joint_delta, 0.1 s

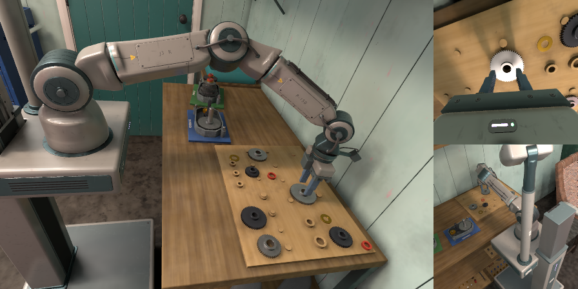R joints -7 70 -40 59 43 64 -19, 720 -126 832, 0 1 -100, -21 -98 -1, 44. Torso joints 535. Base. Camera 262 -574 1341, 24 77 -59, 97 -19 15

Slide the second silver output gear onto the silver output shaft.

R503503501497502496499500 B500500500
